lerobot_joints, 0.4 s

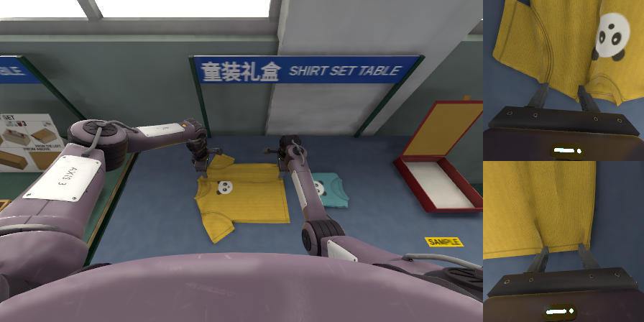R joints 23 -1 -3 67 -3 -90 -83, 569 -195 40, 0 0 -100, 100 -2 0, 58. L joints 79 19 -119 57 -57 8 42, 568 182 40, 0 0 -100, -100 1 0, 58. Torso joints 860. Base. Head 0 54. Camera 130 0 741, 58 0 -82, 0 -100 0
{"right_j1.pos": 22.8, "right_j2.pos": -1.2, "right_j3.pos": -2.6, "right_j4.pos": 67.2, "right_j5.pos": -3.1, "right_j6.pos": -89.8, "right_j7.pos": -82.6, "right_grip.pos": 53, "left_j1.pos": 79.1, "left_j2.pos": 19.1, "left_j3.pos": -118.8, "left_j4.pos": 56.8, "left_j5.pos": -56.8, "left_j6.pos": 8.0, "left_j7.pos": 42.3, "left_grip.pos": 53, "t1.pos": 859.9, "forward.pos": 0.0, "left.pos": 0.0, "turn_left.pos": 0.0, "pan.pos": 0.1, "tilt.pos": 54.4}

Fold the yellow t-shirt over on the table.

{"right_j1.pos": 23.1, "right_j2.pos": -1.8, "right_j3.pos": -2.2, "right_j4.pos": 66.4, "right_j5.pos": 1.4, "right_j6.pos": -89.8, "right_j7.pos": -76.9, "right_grip.pos": 33, "left_j1.pos": 79.3, "left_j2.pos": 19.3, "left_j3.pos": -119.5, "left_j4.pos": 56.9, "left_j5.pos": -56.3, "left_j6.pos": 8.5, "left_j7.pos": 39.9, "left_grip.pos": 34, "t1.pos": 859.9, "forward.pos": 0.0, "left.pos": 0.0, "turn_left.pos": 0.0, "pan.pos": 0.1, "tilt.pos": 54.4}
